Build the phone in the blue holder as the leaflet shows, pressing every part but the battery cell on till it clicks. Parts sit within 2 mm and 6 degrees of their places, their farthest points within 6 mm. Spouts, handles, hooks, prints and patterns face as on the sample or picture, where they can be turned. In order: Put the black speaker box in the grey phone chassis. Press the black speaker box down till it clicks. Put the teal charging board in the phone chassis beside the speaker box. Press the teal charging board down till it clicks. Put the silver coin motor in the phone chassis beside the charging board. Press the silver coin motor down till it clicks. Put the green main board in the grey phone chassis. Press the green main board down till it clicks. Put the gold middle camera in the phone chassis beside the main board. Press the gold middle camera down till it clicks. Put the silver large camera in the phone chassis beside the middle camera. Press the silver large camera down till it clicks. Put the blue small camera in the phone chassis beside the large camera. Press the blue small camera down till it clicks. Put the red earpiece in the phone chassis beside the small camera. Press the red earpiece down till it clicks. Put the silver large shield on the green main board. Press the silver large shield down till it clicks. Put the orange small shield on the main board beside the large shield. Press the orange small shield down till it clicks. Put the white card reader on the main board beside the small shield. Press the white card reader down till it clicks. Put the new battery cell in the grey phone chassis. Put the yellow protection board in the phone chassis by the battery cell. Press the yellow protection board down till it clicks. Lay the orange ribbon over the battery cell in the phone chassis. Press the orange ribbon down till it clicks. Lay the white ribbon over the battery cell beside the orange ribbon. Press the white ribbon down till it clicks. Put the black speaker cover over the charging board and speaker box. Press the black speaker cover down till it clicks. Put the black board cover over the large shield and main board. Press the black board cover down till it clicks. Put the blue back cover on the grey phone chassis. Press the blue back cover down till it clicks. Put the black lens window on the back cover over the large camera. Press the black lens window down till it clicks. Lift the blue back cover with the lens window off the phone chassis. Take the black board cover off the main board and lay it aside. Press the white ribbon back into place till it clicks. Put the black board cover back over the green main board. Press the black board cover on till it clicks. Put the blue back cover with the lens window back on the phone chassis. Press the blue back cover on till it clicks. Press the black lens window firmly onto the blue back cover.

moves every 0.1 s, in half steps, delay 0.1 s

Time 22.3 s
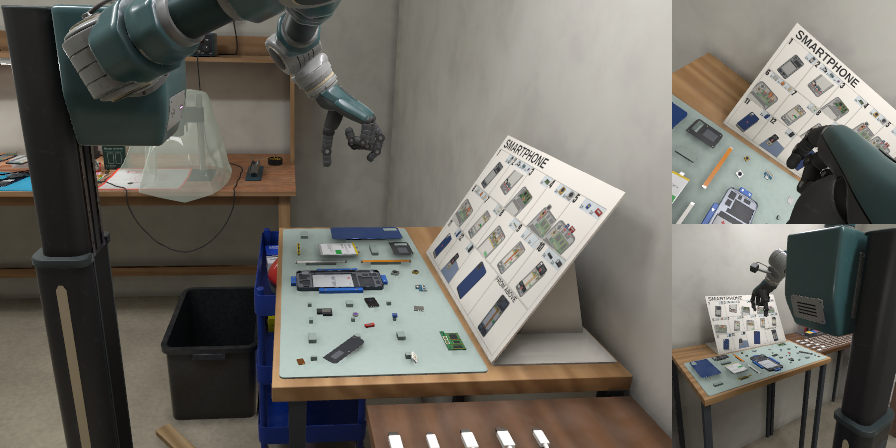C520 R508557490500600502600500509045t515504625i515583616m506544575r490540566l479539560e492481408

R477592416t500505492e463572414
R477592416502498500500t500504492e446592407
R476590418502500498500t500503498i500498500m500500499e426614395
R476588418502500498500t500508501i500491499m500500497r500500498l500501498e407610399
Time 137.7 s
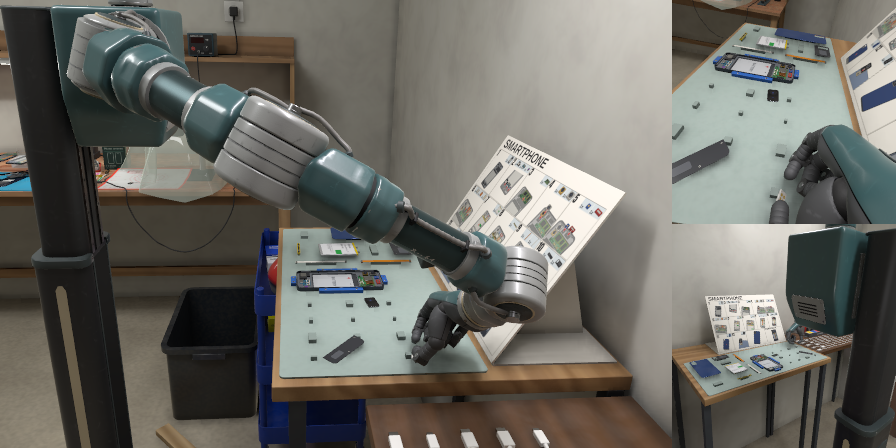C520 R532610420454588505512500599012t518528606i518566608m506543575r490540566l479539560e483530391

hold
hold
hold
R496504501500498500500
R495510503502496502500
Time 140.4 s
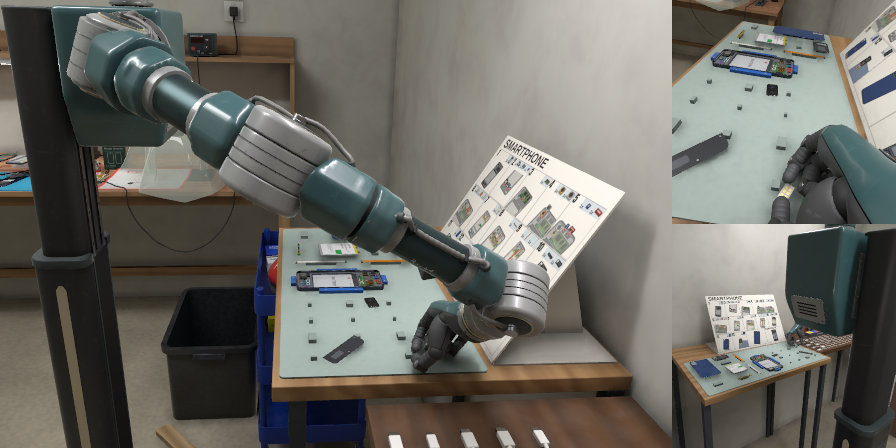C520 R532613420453588506511500599008t517531607i518563608m506544574r490540566l479539559e484533393

R496486501492526458500
R496492501487532447500
R497500504484536442500
R497504506488526457500
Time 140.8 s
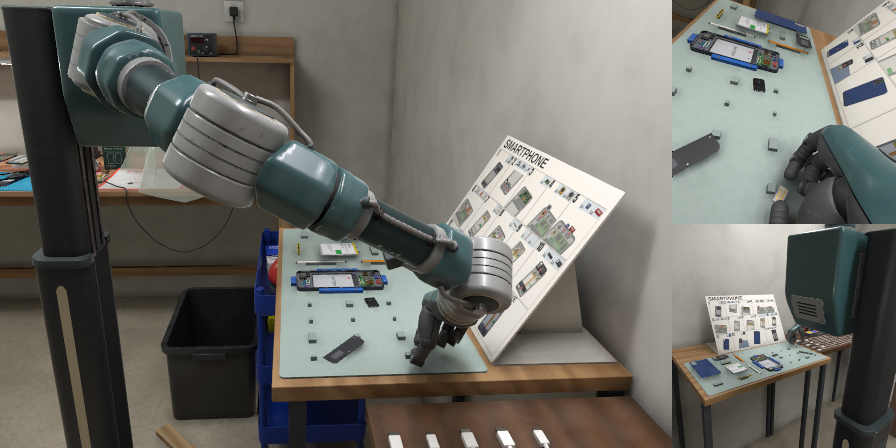C520 R532611420476597505525501597012t517528607i517566608m506543574r490540566l479539559e471525379

R497502506
R501500504
hold
hold
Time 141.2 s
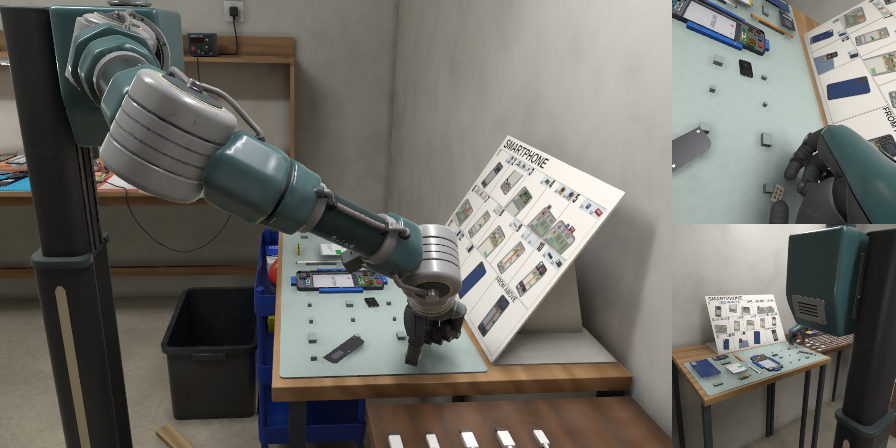C520 R533611420495600502536500593012t518528607i517566608m506543574r490540566l479539559e463523373

R496506501
R498512502
R500514502500502500500e509504506
R500512502
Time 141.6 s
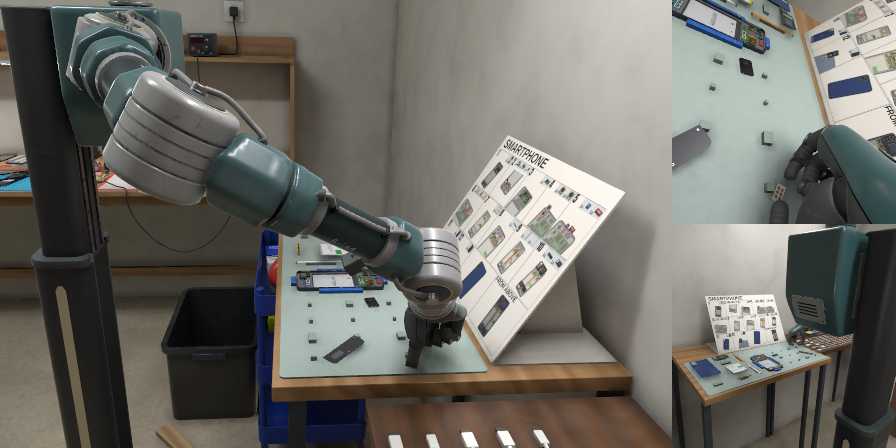C520 R533613420495600502536500593012t517528607i517566608m506543574r490540566l479539559e463524373

hold
hold
hold
Rt500505500i501495500
hold
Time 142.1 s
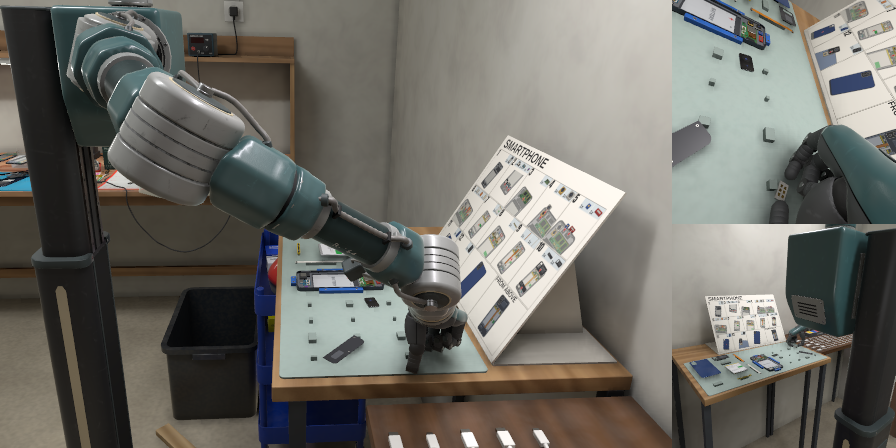C520 R534614420495600502537500593012t517528607i517566608m506543574r490540566l479539559e464524374

Ri501495500
Rt500501500i500499500
Rt500499499i500498499m500500499r500501499l500500499
Rt500501498i500496498m500500497r500500497l501500497
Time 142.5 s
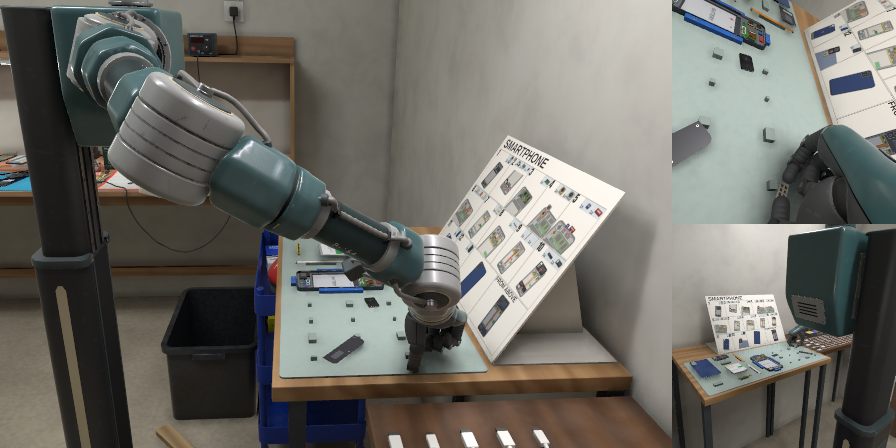C520 R534614420495600502537500593006t518532607i518562608m506543574r490540566l479539559e464524374

R498496502
R498488502t500503499m500500497r500500497
R496480511500504498500t500503499i501496499m500500497r500500497l500500498
R491472527500514498500m500500497l500500498
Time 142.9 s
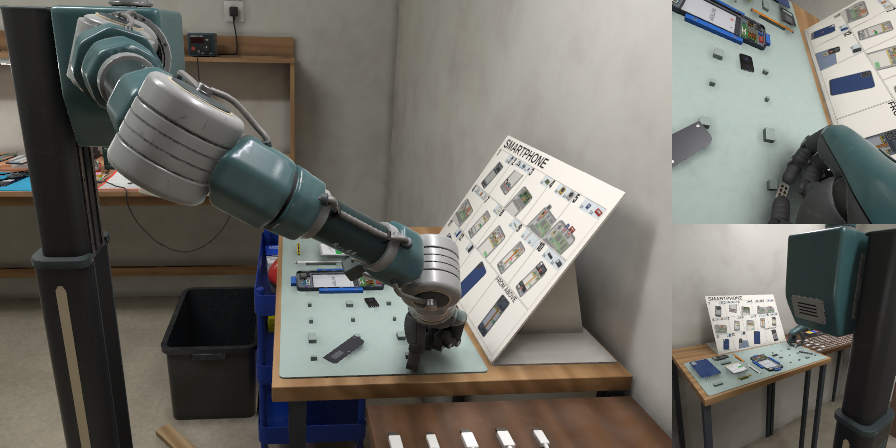C520 R533614420495600502537500593006t518532606i518561608m506543571r491540563l479539557e464523374

R485476546500524500500m500500497r500500497l500500498
R483486560500532500500m500500497r500500497l500501498e497478495
R479496569500536500500e510470502
R481498570500538500500m500501498r499501498l500501499e521466508
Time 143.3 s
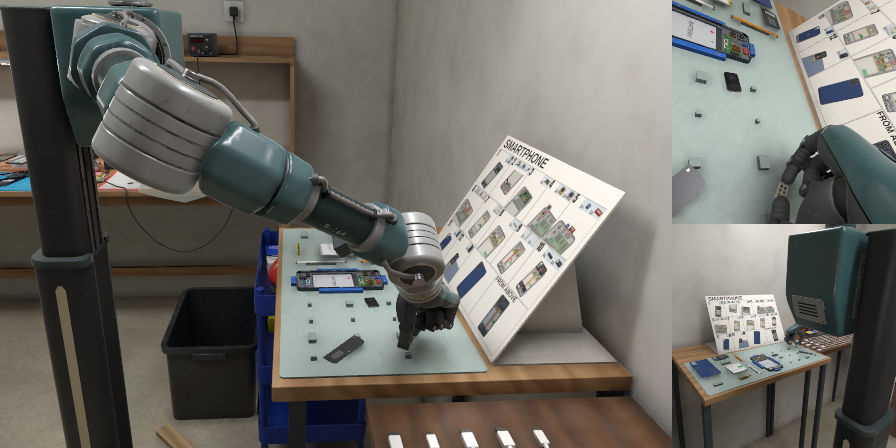C520 R531610428496600503550500586005t518532606i518560608m507543567r491540560l479539554e462520372

R483498562500534500500e523472510
R482498554500528500500e517488509
R483498548500526500500m500500499r500501499l500501499e507508505
R483500548502526500500e500526502
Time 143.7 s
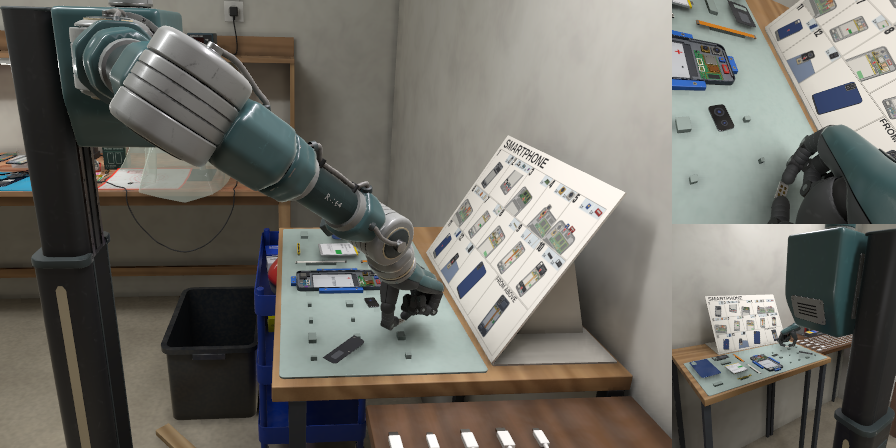C520 R529610440497600503569500573006t518532606i518560608m506544565r490541558l478540553e466514374

R485498548500526500500e494542501
R481500560500532500500e495558505
R477500579500544500500e503578517
R474500597500554500500
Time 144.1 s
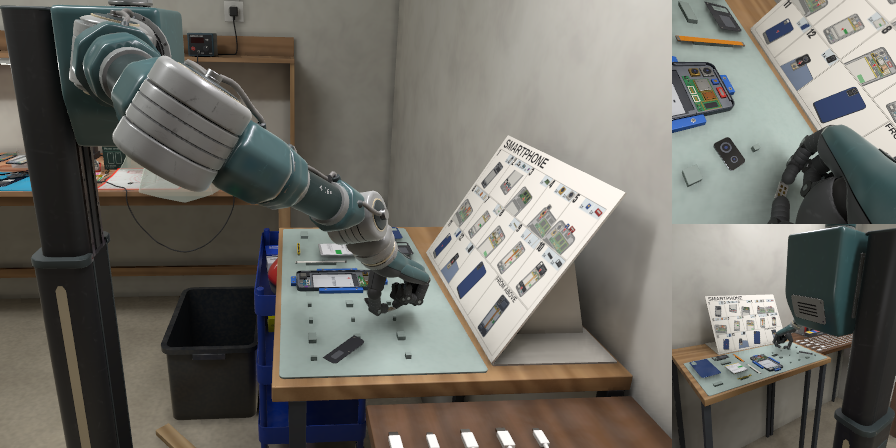C520 R525610450497600504581500559006t518532607i518560608m507544565r490541558l478541552e466522375

R474498609500560498500
R474500609500560498500
R478504587500550498500
R483508558498534498500
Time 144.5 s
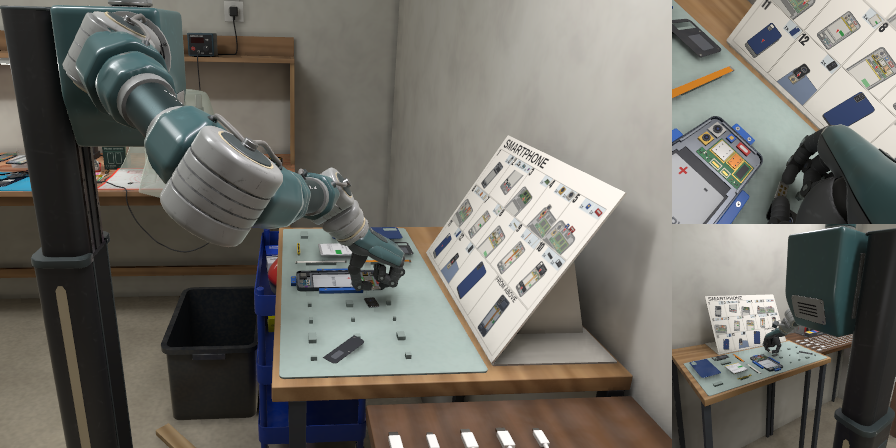C520 R520610471499600505597499523006t518532606i518560608m507544565r490541558l478541552e473540386

R491506527498516500500
hold
hold
R498500500
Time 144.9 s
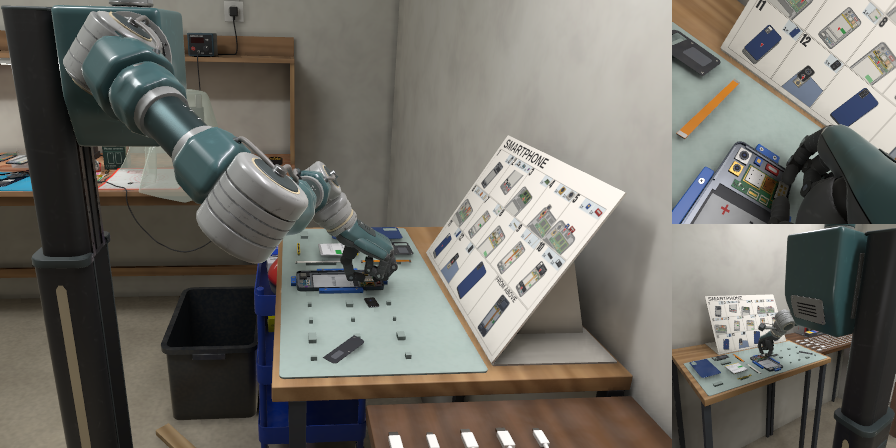C520 R519611478501600505600499508006t518532606i518560608m507544565r490541558l478541552e478546394

hold
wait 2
R500500502
Re502494498
hold
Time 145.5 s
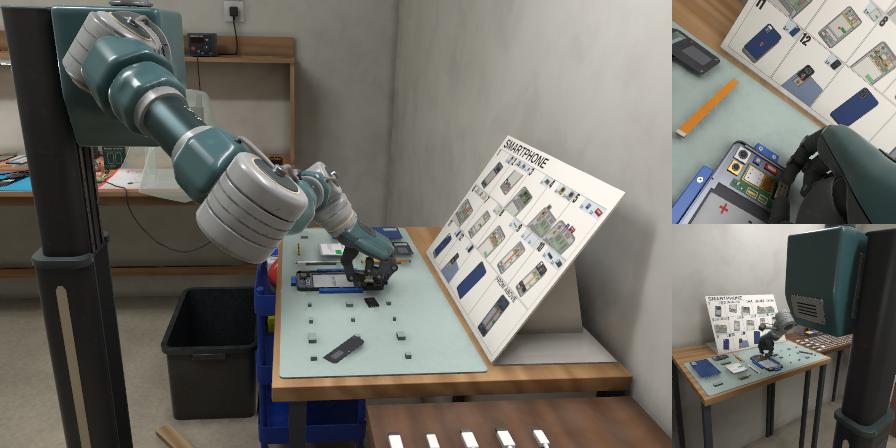C520 R519611478500600505600499508006t518532606i518560608m507544565r490541558l478541552e478546394

hold
hold
R498504502
R500508502
R500508502
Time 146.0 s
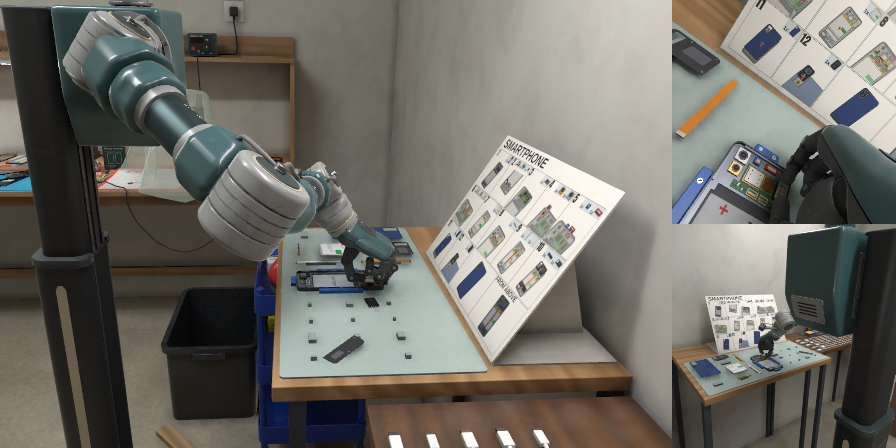C520 R519611478500600505600499508006t518532606i518560608m507544565r490541558l478541552e478546394

R500506502
hold
hold
hold
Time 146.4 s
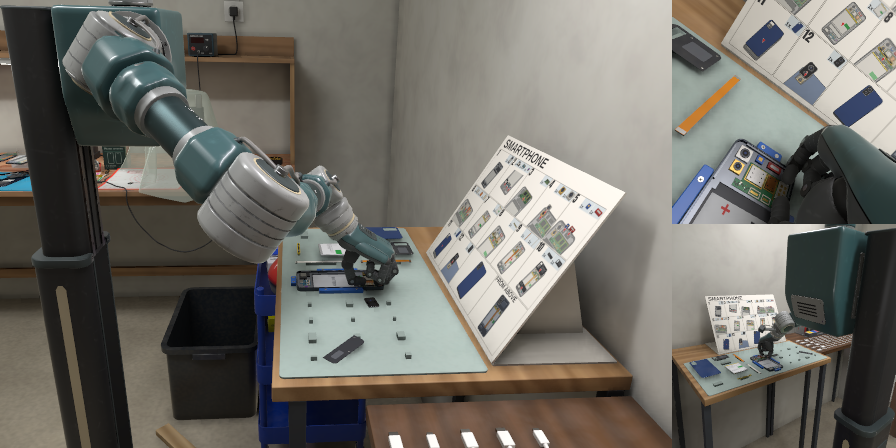C520 R519613478500600505600499508006t518532607i518560608m507544565r490541558l478541552e478547394

Rt500501499i500498499
Rt500499500i500499500
Ri500501500
Rt500498500i500502500
Rt500497500i500504500m500500501
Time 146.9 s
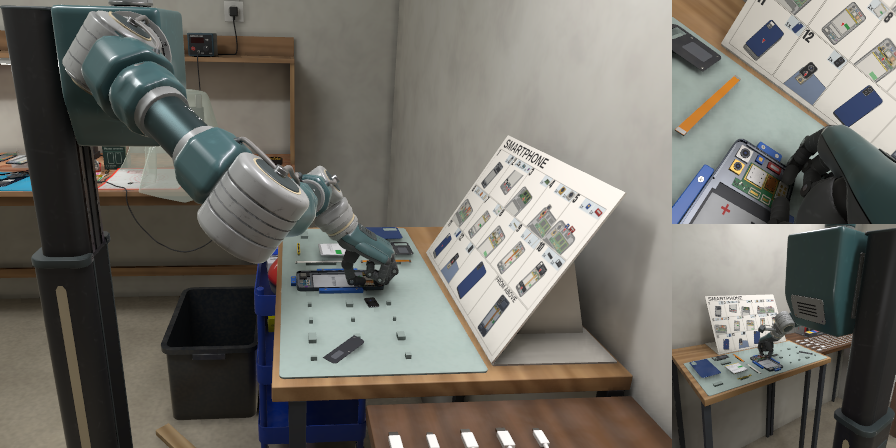C520 R519613478500600505600499508006t518531606i518560608m507544565r490541558l478541552e478547394

Rt500498500m500499505r500500502l500500502
Rm500500506r500497503l501498505
Ri499501500m500500506r500499506
hold
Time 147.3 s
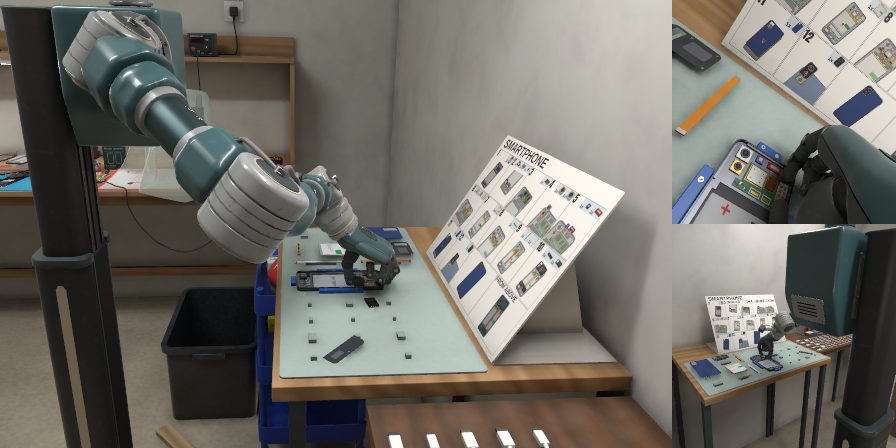C520 R519613478500600505600499508010t518529606i518564608m507543569r490541559l478541554e478547394

Rr500501503l500500502
hold
Rr500500501
hold
R498496502t499498500i500503500
R498482502t499492500i499508499m500500501r500500501l500500501
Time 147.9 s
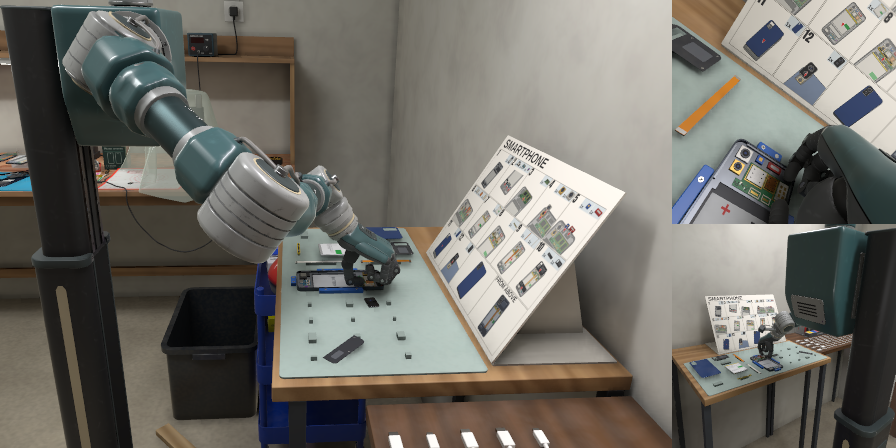C520 R519613478500600505600499508011t518529606i517564608m507544572r490540564l478540558e478547394

R498470502t497487501i498513499m500500502
R490472500501500504500t497484508i498516507r500500501
R480482500504500511500t498489507
R469492500507500516500
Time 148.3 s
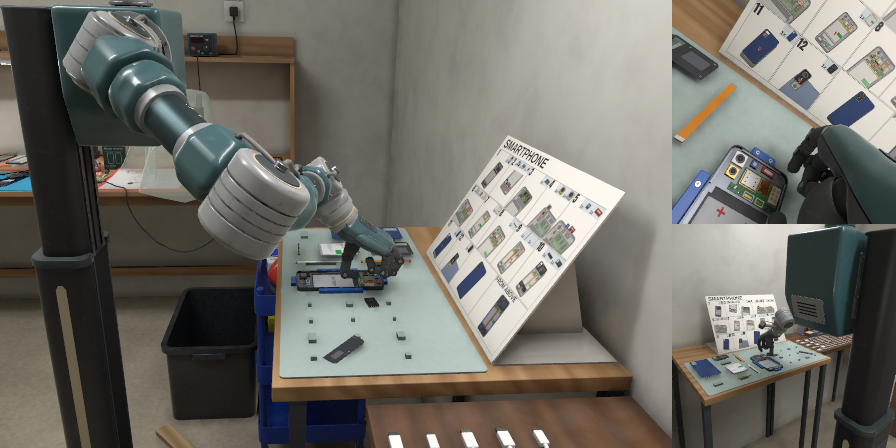C520 R519609478500600505600500508030t515517609i516578609m507544574r490540565l478539559e478545393

R464496499509500518500
R466500498509500516500e491486484
R476500500506500511500
R487500502503500507500
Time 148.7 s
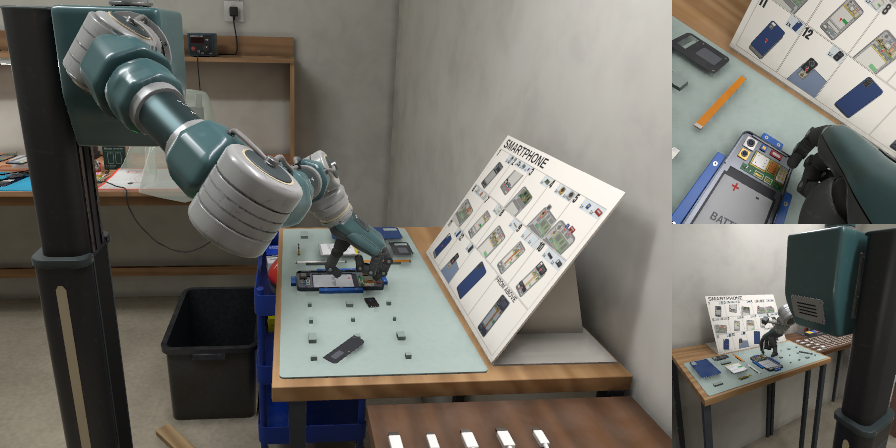C520 R512608478489599511599511508039t515511614i515584615m507544574r490540565l478540559e476543390

hold
hold
hold
R496504501500502500500
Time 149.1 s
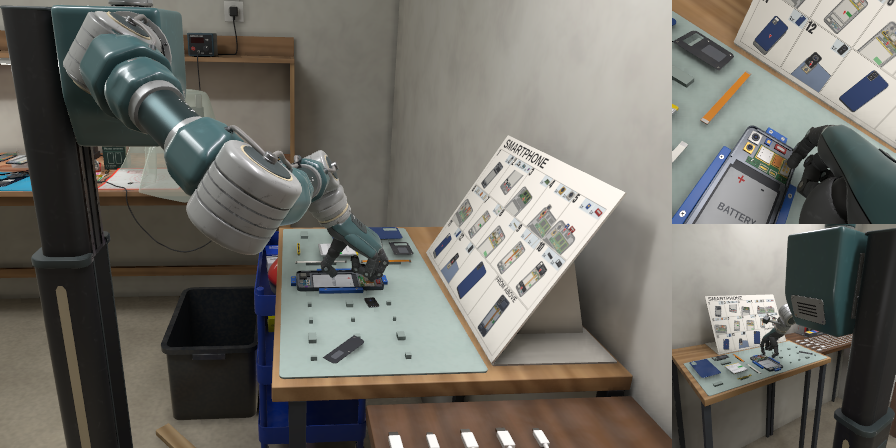C520 R510608478486598512599514509039t515511614i515584615m507544574r490540565l478540559e476542390

R496510501
R496518501
R498520502500500502500
R498524502499500504500
